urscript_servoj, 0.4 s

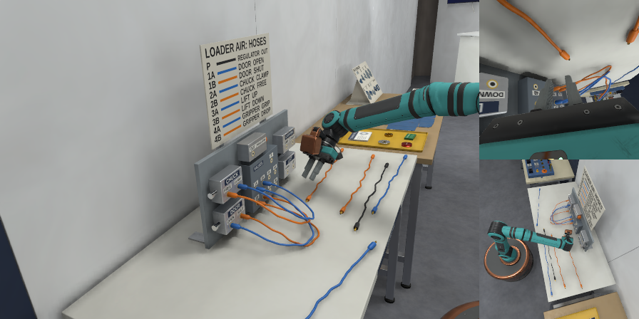R joints 6 10 101 47 75 -105, 759 83 83, 9 70 -70, -99 13 0, 24. Camera 63 1135 650, 66 -66 -36, -73 -68 -8
servoj([0.1095, 0.1787, 1.7568, 0.8289, 1.3021, -1.8291])
rq_move(198)

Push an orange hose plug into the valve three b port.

servoj([0.1440, 0.2334, 1.7057, 0.7681, 1.4544, -1.9853])
